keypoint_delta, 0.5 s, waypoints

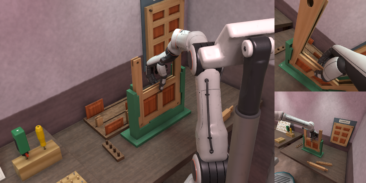R 56 879 1382, 4 100 -5, -73 6 68, 17, tips 24 47 178, 31 86 177, 5 84 175, -14 57 94, -30 55 85. Base. Camera 1133, -3 55 83, 100 5 0

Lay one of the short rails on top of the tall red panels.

R500517499490501509510499490t500508498i499495498m501496498r500500500l500501499
